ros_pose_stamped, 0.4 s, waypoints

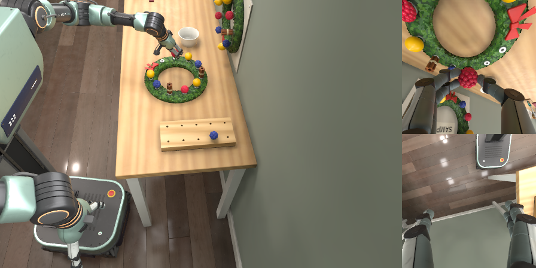R 397 -331 342, 0 0 -100, 0 100 0, 126, tips 0 -75 146, 12 74 147, -12 74 147. L 476 581 166, 27 40 -88, -83 56 0, 28, tips 0 22 145, 12 -22 146, -12 -23 146. Base. Camera 641 -489 1048, 0 57 -82, 99 8 6
right_pose: {position: {x: 0.3969, y: -0.3309, z: 0.3420}, orientation: {x: 0.000, y: -1.000, z: -0.001, w: 0.001}}
right_gripper: {position: 0.1261}
right_thumb: {thumb_x: 0.0000, thumb_y: -0.0749, thumb_z: 0.1456}
right_index: {index_x: 0.0115, index_y: 0.0736, index_z: 0.1467}
right_middle: {middle_x: -0.0115, middle_y: 0.0736, middle_z: 0.1467}
left_pose: {position: {x: 0.4765, y: 0.5805, z: 0.1658}, orientation: {x: -0.452, y: 0.856, z: 0.115, w: 0.220}}
left_gripper: {position: 0.0280}
left_thumb: {thumb_x: 0.0000, thumb_y: 0.0223, thumb_z: 0.1447}
left_index: {index_x: 0.0115, index_y: -0.0225, index_z: 0.1465}
left_middle: {middle_x: -0.0115, middle_y: -0.0232, middle_z: 0.1463}
base: {forward: 0.0000, left: 0.0000, turn_left: 0.000}

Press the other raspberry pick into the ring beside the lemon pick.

right_pose: {position: {x: 0.3969, y: -0.3306, z: 0.3421}, orientation: {x: 0.000, y: -1.000, z: -0.001, w: 0.001}}
left_pose: {position: {x: 0.4746, y: 0.6471, z: 0.1578}, orientation: {x: -0.497, y: 0.830, z: 0.129, w: 0.216}}
left_gripper: {position: 0.0131}
left_thumb: {thumb_x: 0.0000, thumb_y: -0.0053, thumb_z: 0.1318}
left_index: {index_x: 0.0115, index_y: 0.0015, index_z: 0.1375}
left_middle: {middle_x: -0.0115, middle_y: -0.0011, middle_z: 0.1378}
base: {forward: 0.0000, left: -0.0001, turn_left: 0.000}
